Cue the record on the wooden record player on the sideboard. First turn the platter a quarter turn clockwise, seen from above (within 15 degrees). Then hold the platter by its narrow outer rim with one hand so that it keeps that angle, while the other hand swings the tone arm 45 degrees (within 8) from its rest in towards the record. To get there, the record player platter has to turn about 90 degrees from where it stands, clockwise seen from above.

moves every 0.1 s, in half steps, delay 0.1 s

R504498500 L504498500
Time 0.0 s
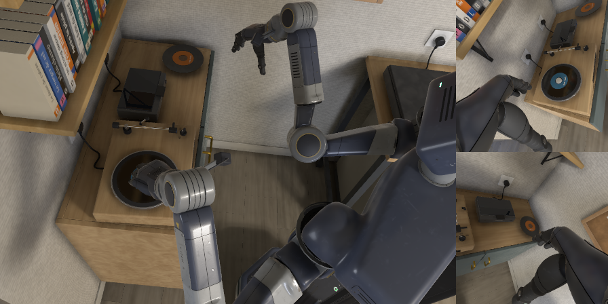C556 R534678452500600500434500575096t515488623i521606624m504606625r487607622l472604602e570679381 L483682342500600500566500425096t515512623i521394624m504394625r487393622l472396602e510677261

Lm500502500
Li498500500m500519499r500511501l500502501
Li496500500m500544485r500542494l502524507
Li495500500m501555462r502564467l506554496
Lm502542456r503552448l507562468
Li498500500m502519468r502524453l504538454
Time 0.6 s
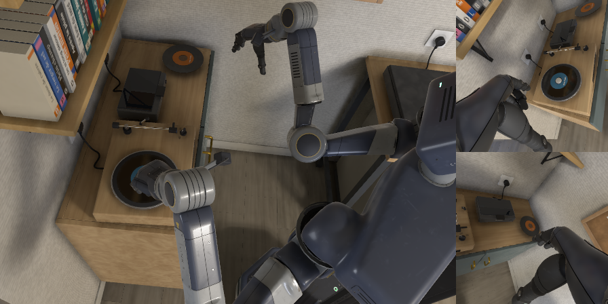C556 R534678452500600500434500575096t515488623i521606624m504606625r487607622l472604602e570679382 L484682342500600500566500425074t515512623i516395624m505452592r489457592l477449598e510677261

Lm501504487l502512463
Lm501501494l500499483
Lm500500495r500500498
Rm500498500
Ri498500500m500481499r500489501l500498501 Lm500500498
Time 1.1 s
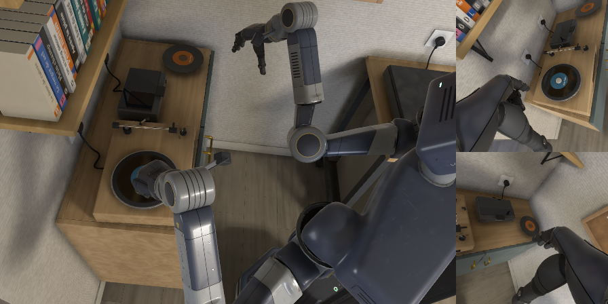C556 R534678452500600500434500575096t515488623i521606624m504605625r487606622l472604602e570679382 L484682342500600500566500425072t515512623i516394624m506456574r490460567l478461560e510677261

Ri496500500m500456485r500458494l502476507
Ri495500500m502444462r502436467l506446496
Rm502458456r503448447l507438468
Ri498500500m502482468r502476456l504462454
Rl502488462
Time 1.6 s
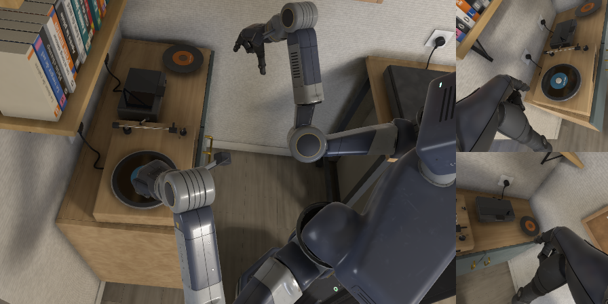C556 R534678452500600500434500575071t515488623i516604624m506544582r490539575l478538577e570679382 L484682342500600500566500425072t515512623i516394624m506456574r490460567l478461560e510677261

Rm500499494l500500484
Rt500501500i500499500m500500496r500501495l501500494 Lt500499500i500501500
Rt500509501i500491501 L500506502500496500500t500491502i500509502
Rt500513501i500488501m500500498 L499520506500488500500t500492502i500507502r500499499l501500499
Rt500515501i500485501 L495532509502480500500t500474503i500525504m500500498r500500497l501500497
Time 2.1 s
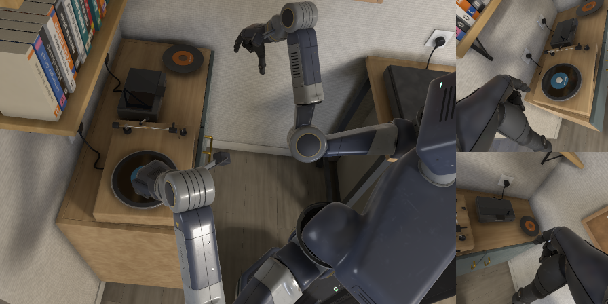C556 R534678452500600500434500575056t515498624i516595625m506544575r490540566l479539559e570679382 L483685343500600500570500429061t515505625i516402626m506456574r490460566l479461560e510678261

Rt500513500i500486500 L491542511502476502500t500495500i500504500m500500501r500500499l501500500
Rt500513500i500487500 L490550515502472500500m500500501
Rt500514500i500488500 L488556518504468500500t500494500i500505500m500500499r500499500l500500501
Rt500513500i500488500 L488558518504466500500t501470498i501531498m500500497r500500497l500500498e497520510
Rt500510500i500488500 L488558516502464500500t500504499i500497499m499500500r500500501l500500501e493516513
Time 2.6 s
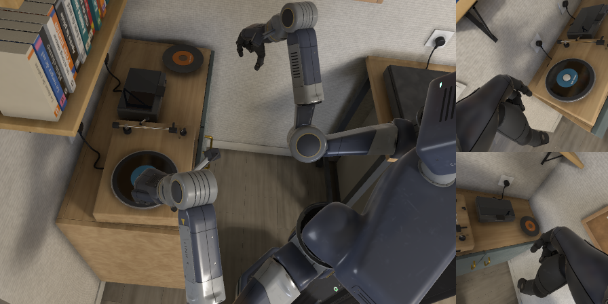C556 R534678452500600500434500575029t515516624i516576625m506544574r490540566l479539559e570679382 L479699347501600503586501449035t515488626i515420627m506456573r490460565l479461559e509684263

Rt500509500i500489500 L488558516502464502500m500500502l500500501e490518521
Rt500508500i499496500 L488558518502466502500i499478499m500500502r500500502l500500501
Rt500502500i499496500 L488558518502466500500t500508499
Rt500503500 L488560518502466500500
Rt500504499i500494499 L488560516502466500500
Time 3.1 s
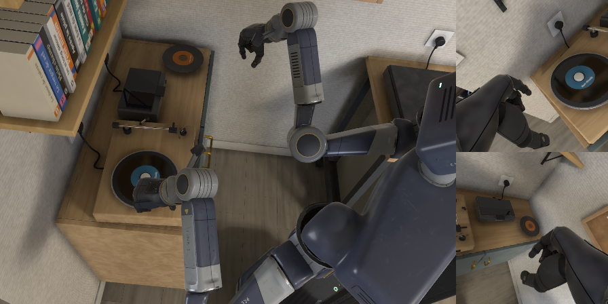C556 R534678452500600500434500575015t515525624i515567626m506543574r490540566l479539559e570679382 L475715352500600505598501480055t515501624i515405626m506456574r490460566l478461560e507691270

Rt501515496i502485495m500500497r500500497l500501498 L488558516502466500500e490526533
Rt500504499i501496499m501500500r500500499l500501500 L488558516502466500500e490524535
R504500500t499497501i499505501m500500501r500500501l500500501 L489560513502466502500e494530535
Rt499493502r500500501 L491556513502468502500e496530537
Rr500500501 L493548511502472500500e498526530
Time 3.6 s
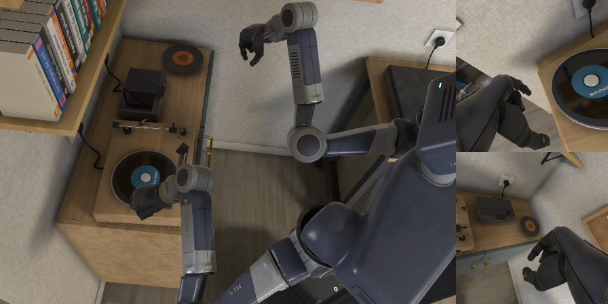C556 R534678452500600500434500575011t515529624i515565625m506544574r490540566l479539560e570679381 L470733356498600507599501515055t515501624i515405626m506456574r490460566l478461560e505699279

L495536509502478500500
L499526506502484500500
L500516502
hold
hold
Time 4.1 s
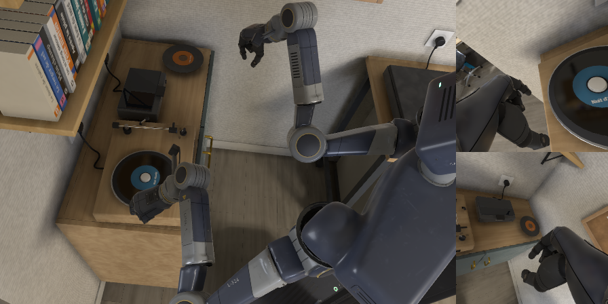C556 R534678452500600500434500575012t515528624i515565625m506544574r490540566l479539560e570679381 L469739357498600508597500524055t515501624i515405626m506456574r490460566l478461560e505703283

hold
L504498500500498500500
hold
R506498499
L502498500
hold
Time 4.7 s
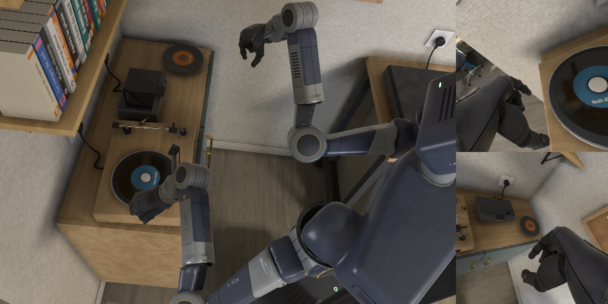C556 R535678452500600500434500575012t515528624i515565625m506544574r490540566l479539560e570679381 L469739357498600508597500525055t515501624i515405626m506456574r490460566l478461560e505703283

hold
L501516506500502502500t500494500i500504500
L499532510t500487500i500511500
L499538512i500511500
L497534512t499489500i500510500e501508512
L498524516t500496500i500504500e498504514
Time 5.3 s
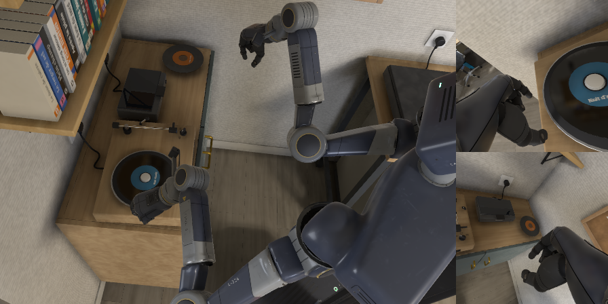C556 R534678452500600500434500575012t515528624i515565625m506544574r490540566l479539560e570679381 L469745359498600508597500524038t515489624i515416626m506456574r490460566l478461560e506706284

R502500500 L500514516t500497500i500504500e496502517
R494510499500496502500 L500508516t500502500i500501500
R483522496500492502500 L499502512t500497500i500505500m500500499r500499499l500500499
R473532491502490504500 L501498508t500498500i500502500m500500501r500499500l501500500
R463538490502486504500 L500498504t501496500i501505500m500500499
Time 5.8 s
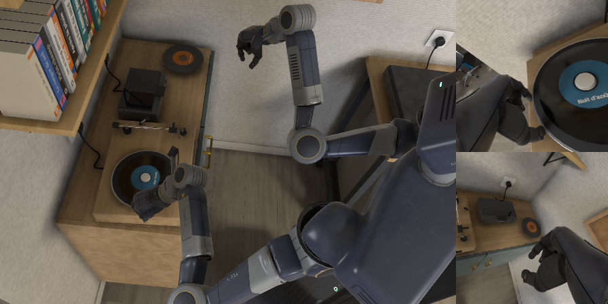C556 R530682451499600501430499572012t515528624i515565625m506544574r490540566l479539560e570682380 L468749363498600508597500524033t513486624i514421626m506456574r490459565l478461559e505706288

R459544491502484504500 L494498501500508500500t502494499i502507499m500500497r500500497l501500498
R455546491503484506500 L488498499500516500500
R452548489503484506500 L482498500502524500500t502494499i501507499m500500497
R452548489503484506500 L478496501502530500500t502497500i501504500m500500497r500500497l500500498
R452548489503482506500 L474496503500534502500i501502500r500499498e499480472
